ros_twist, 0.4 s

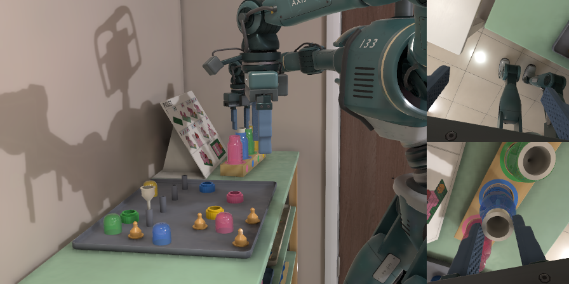R 349 -730 160, 0 0 -100, -92 -40 0, 35. L 367 273 294, 0 0 -100, 0 -100 0, 110. Base. Camera 452 1205 468, 0 -98 -19, -100 1 -3

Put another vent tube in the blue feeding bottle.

right_twist: {linear: {x: -0.001, y: 0.000, z: -0.028}, angular: {x: 0.00, y: 0.00, z: 0.00}}
right_gripper: {position: 0.033}
left_twist: {linear: {x: 0.000, y: 0.000, z: 0.000}, angular: {x: 0.00, y: 0.00, z: 0.00}}
left_gripper: {position: 0.110}
cmd_vel: {linear: {x: 0.000, y: 0.000}, angular: {z: 0.000}}
